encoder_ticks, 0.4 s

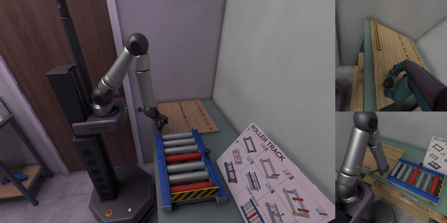R joints 13 42 -2 134 106 37 -172, 367 35 54, 0 0 -100, 59 81 0, 29, tips 15 22 124, 24 65 126, 7 66 125, -10 40 66, -21 39 60. Torso joints 734. Base. Camera 325 -833 745, 9 83 -55, 99 -13 -3
2192,2525,2023,3570,3249,2469,89,29,15,22,124,24,65,126,7,66,125,-10,40,66,-21,39,60,734,0,0,2048

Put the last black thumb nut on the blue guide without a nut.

2195,2478,2025,3582,3202,2458,145,10,16,38,121,23,58,124,6,59,123,-10,40,63,-21,39,57,734,0,0,2048
